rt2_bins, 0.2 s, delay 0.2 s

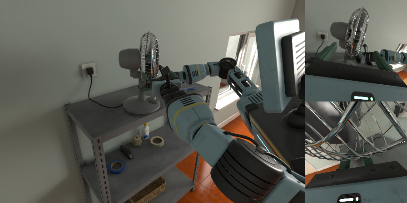R 639 -408 614, 85 51 -12, 52 -86 0, 33. L 541 -244 748, 34 -93 13, -94 -34 0, 110. Camera 512 494 995, 6 -89 -45, -100 -8 1

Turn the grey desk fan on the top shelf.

0 126 132 123 128 127 137 255 128 128 128 128 128 128 0
